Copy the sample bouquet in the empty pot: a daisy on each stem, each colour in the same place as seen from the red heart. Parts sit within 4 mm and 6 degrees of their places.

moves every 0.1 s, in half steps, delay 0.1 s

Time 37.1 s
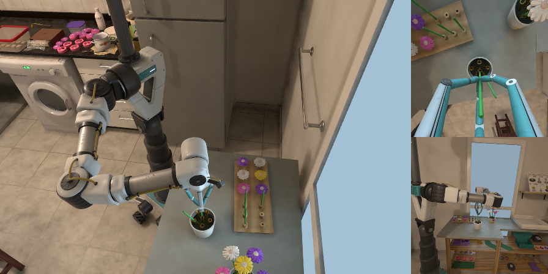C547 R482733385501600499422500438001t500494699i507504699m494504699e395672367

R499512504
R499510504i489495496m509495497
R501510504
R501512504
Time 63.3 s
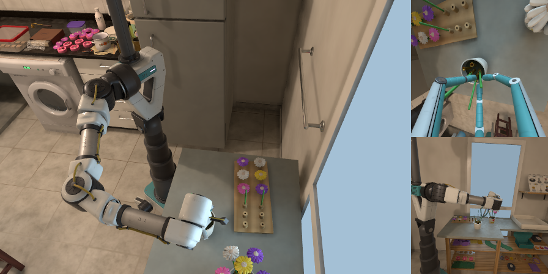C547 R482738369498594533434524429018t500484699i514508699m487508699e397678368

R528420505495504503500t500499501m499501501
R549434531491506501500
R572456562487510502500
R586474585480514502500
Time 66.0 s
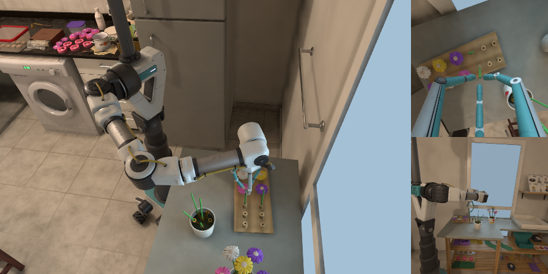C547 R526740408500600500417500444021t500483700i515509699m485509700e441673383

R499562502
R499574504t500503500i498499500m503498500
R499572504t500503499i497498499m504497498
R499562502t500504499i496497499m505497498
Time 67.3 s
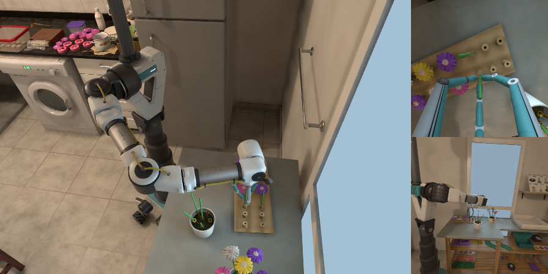C547 R526760408500600500417500444007t500491700i509505700m491505699e441683385

Rt500506500i496498500m504498500
Rt500502499i498499499m501499499
Rt500503498i495496498m505497498
Ri495496497
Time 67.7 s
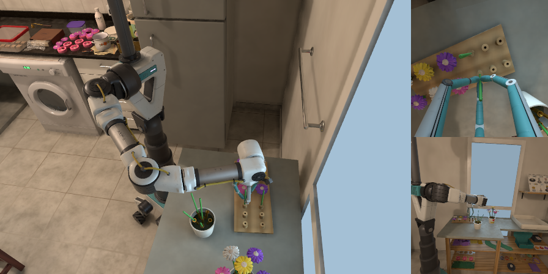C547 R526760408500600500417500444003t500494700i507505700m492505700e441683385

R499498504i495497498
Rm504498498
hold
hold
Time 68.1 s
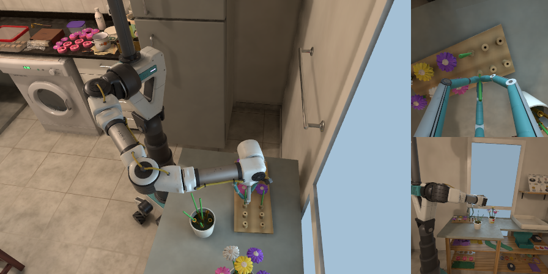C547 R526760408500600500417500444002t500494699i507504699m493505699e441683385

R499484502t500506498i492496497m507495497
R499468502t500507498m508495497
R497438501i491495497
R491416503497502503500
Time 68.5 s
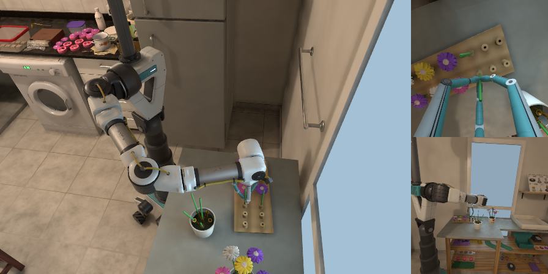C547 R526757408500600500417500444002t500494699i507504699m493504699e440681384

R469400498491500508500m509495497
R444400492484500511500
R416416485478500516500
R397434481475500519500e466438474
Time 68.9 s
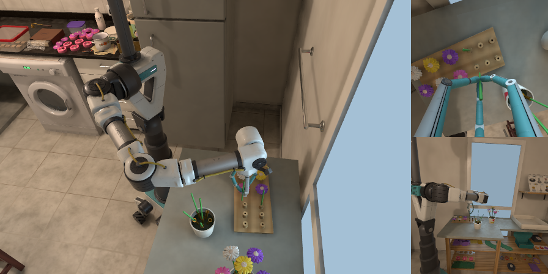C547 R520741406496600494417493445001t500494700i507504700m493504699e438671381

R387458478474500521500e460422474
R386474475477500520500e454422472
R399496475480500517500e453448476
R416512479487502513500e460472481
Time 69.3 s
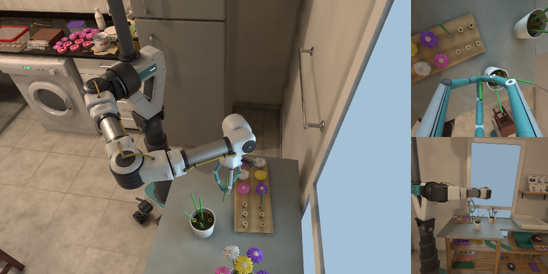C547 R503734401487597480418478446001t500494700i507504700m493504699e432661377

R447518483491502508500e472480489
R470518490e484486493
R486512498497500503500e494492498
hold
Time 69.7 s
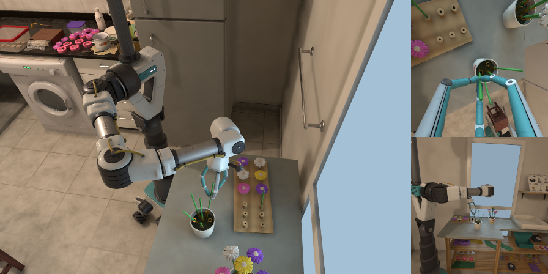C547 R491737397482595474419470449001t500494700i507504700m493504699e427656375

hold
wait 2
Ri490495496
hold
hold
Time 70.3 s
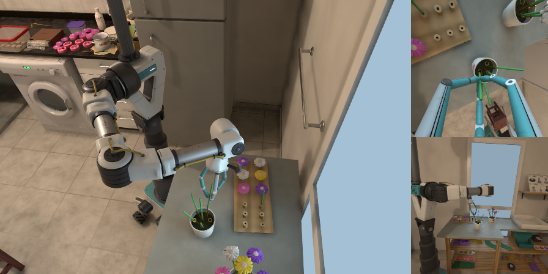C547 R490737397481594474420469449001t500494700i507504700m493504699e427656375

R501500504
R499504504497500501500
R499508504496498501500
R497510501
R498512499
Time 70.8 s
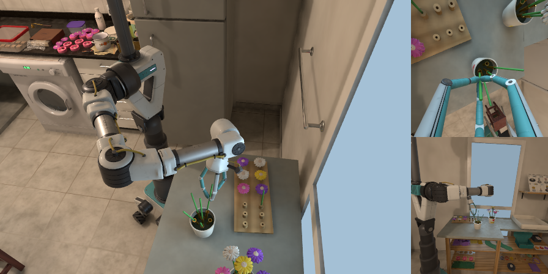C547 R490738397480594472420468449001t500494700i506504700m493504699e427656375

R496512499
R496512499
R498512499
R498510499
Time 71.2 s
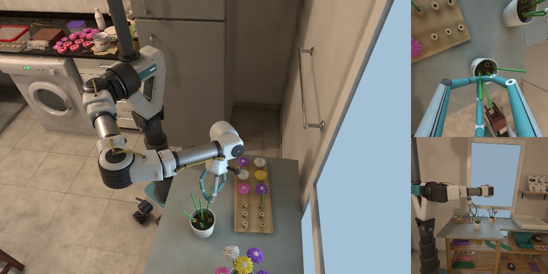C547 R490741396481594472420468449001t500494700i506504700m493504699e427657375

R498510499
R496510499
R496512499
R496512499
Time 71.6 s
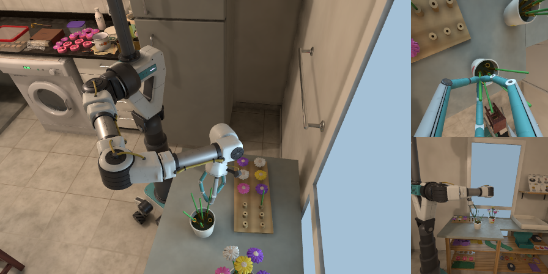C547 R489743395481594472420468449001t500494700i506504700m493504699e427659375

R496512499
R496512499
R496512501t500505498m509496497
R497512501
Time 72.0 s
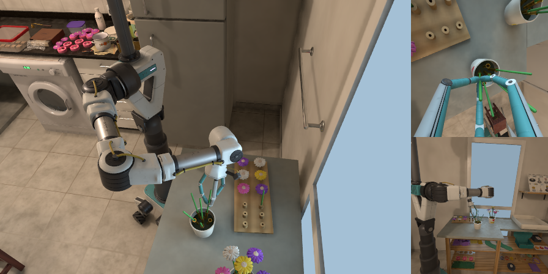C547 R489746394481594472420468449001t500494700i506504700m493504699e426660374

R497510501
R498510499
R496510499
R496512499
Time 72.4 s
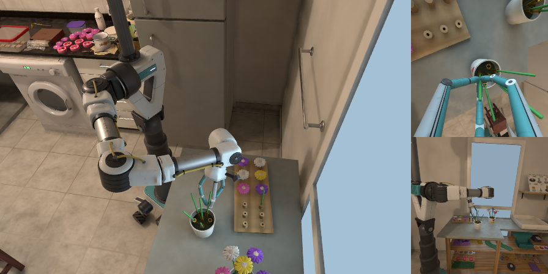C547 R489748394481594472420468449002t500494699i507504700m493504699e426661374

R496512499
R497508501
R499496504
hold
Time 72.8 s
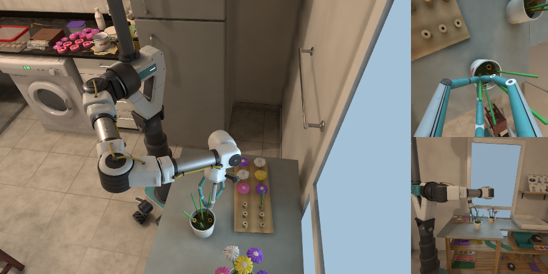C547 R488749393481594472420468449001t500494699i507504700m494505699e425662374

hold
hold
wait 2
R501498504t500504499i493497497m506497498
R501496504t500501499i498499499m502499499
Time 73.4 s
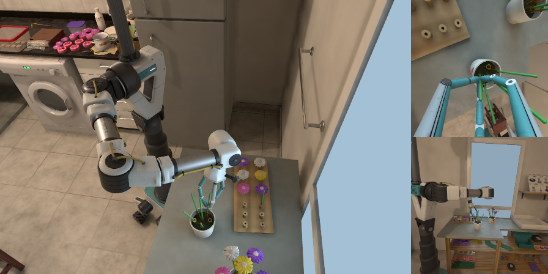C547 R488749393481594472420468449002t500494699i507504700m493505699e425661374

Rt500499500i501500500m499500500
R501492504t500499500i501501500m499501500
R504482508t500498500i501501500m498501500
R506468513t500497500i502501500m498501500
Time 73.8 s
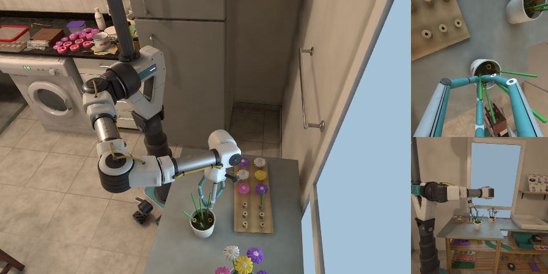C547 R488748394481594472420468449005t500493699i509505700m492505700e426661374

R512440521t500493500i505503500m495503500
R518416529t500492500i506503500m494503500
R523400533500502500500t500494500
R533400534503506499500e526436517
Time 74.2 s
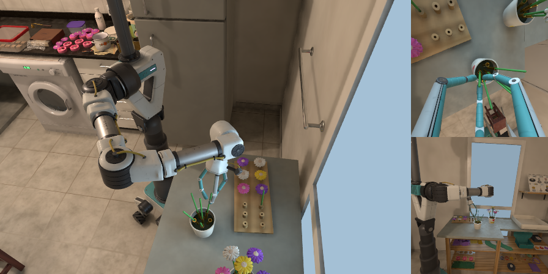C547 R491738397481594472420468449019t500484699i514508700m486508700e427658375

R557416531506512494500e538438525
R586434528510520489500
R610462525516526484500
R622482521519530481500
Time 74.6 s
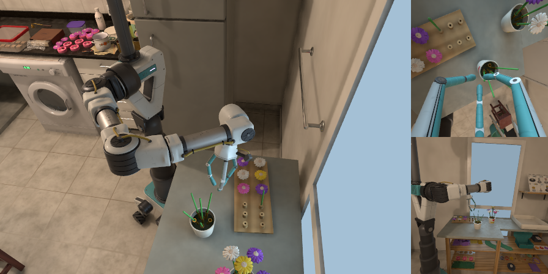C547 R502725402483596477415474454022t500483699i515508700m485509700e434648379

R625502516519534479500
R624512513518534476500
R620524512518534478500
R615534510517530480500
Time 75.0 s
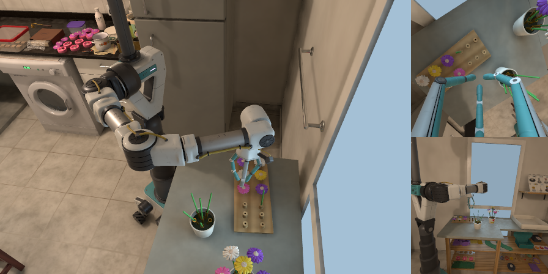C547 R526726406492599493404491472022t500483699i515508700m485509700e446652387

R596542508514524483500
R576542506508516488500
R549536505503510490500
R526526504502506494500
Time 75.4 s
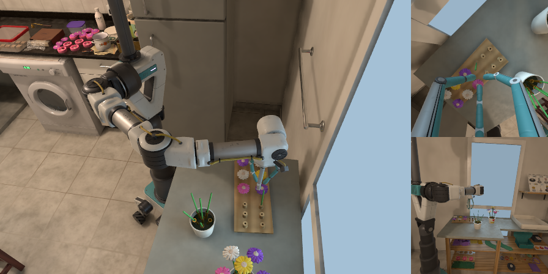C547 R542733407499600500401499484022t500483699i515508700m485509700e454659393

R509516505
R501506503
hold
hold
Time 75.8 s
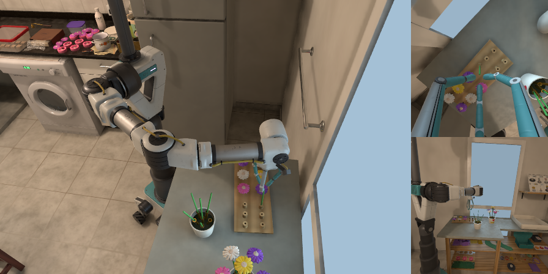C547 R543735407500600501401500485022t500483699i515508700m485509700e455660393

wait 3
R502508501
R504520499498500499500
R504540499
R504558499
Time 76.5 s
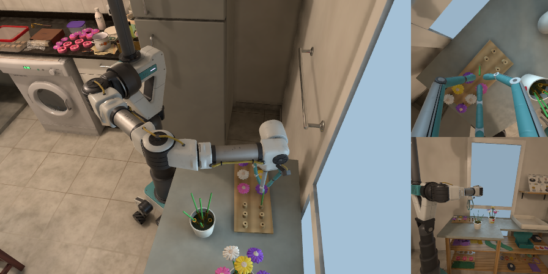C547 R543738407500600501401500485022t500483699i515508700m485509700e455662393

R502576501
R501584503t500503500i497499500m502498500
R501580504t500503499i495497498m504497498
R501568504t500504499i494497498m505497498
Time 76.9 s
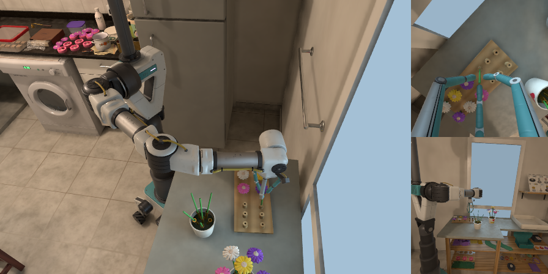C547 R544751407500600500401500485018t500485699i514508700m486508699e456669394

R499550504t500501500i498499500m501499500
R499532502t500502500i498499500m502499500
R499516502t500499501i502501501m499501501
Rm499501501
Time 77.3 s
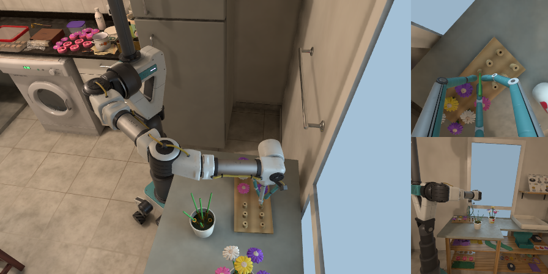C547 R544759407500600500401500485012t500487699i510506699m489506699e456672395

hold
Rt500503500i498499500m501499500
Rt500505500i496498500m504498500
Rt500505500i496498500
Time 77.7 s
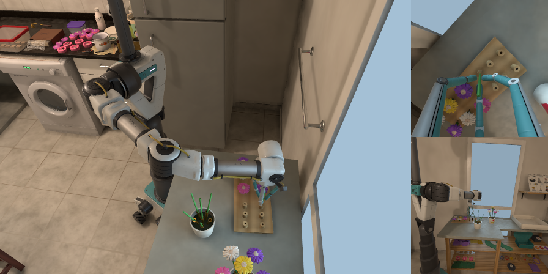C547 R544760407500600500401500485013t500487700i511506699m489507699e456673395

Rt500505500i496498500m504498500
Rt500501500i500499500m504498500
Rm504498500
Rm504498500
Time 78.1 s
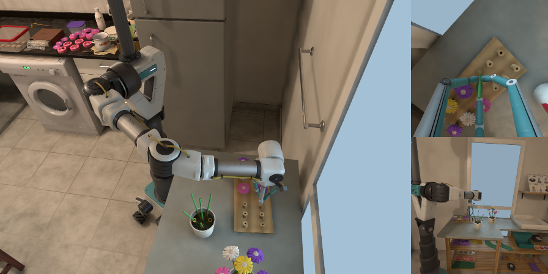C547 R544760407500600500401501485004t500491700i508505700m494504699e456673395

Rt500505498i495497498m502498498
Rt500506498i493497498m502498498
hold
Rt500504499i495497498m503498499
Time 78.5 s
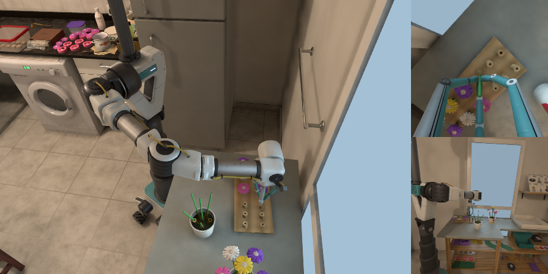C547 R544760407500600500401500485002t500493699i507505700m495503699e456673395

Ri496496498
hold
hold
R499486504i495495498m505498499
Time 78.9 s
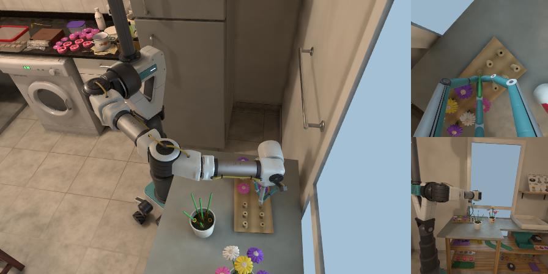C547 R544760407500600500401500485002t500493699i507505700m495503699e456673395

R499472504t500505498i494495497m505498498
R497446501
R494426500499500502500
R478414489500500506500
